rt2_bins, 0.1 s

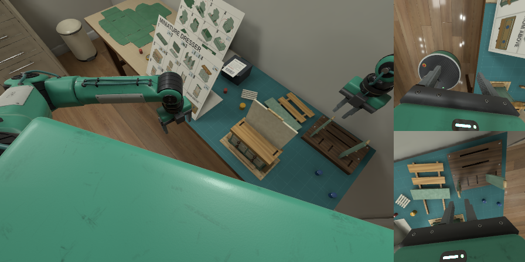R 620 -354 214, 0 0 -100, -54 -84 -1, 26. L 423 202 142, 0 0 -100, 77 -64 0, 90. Base. Camera 116 19 751, 44 15 -89, 32 -95 0

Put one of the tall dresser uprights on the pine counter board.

0 129 127 120 128 128 128 196 128 128 128 128 128 128 46 128 128 128
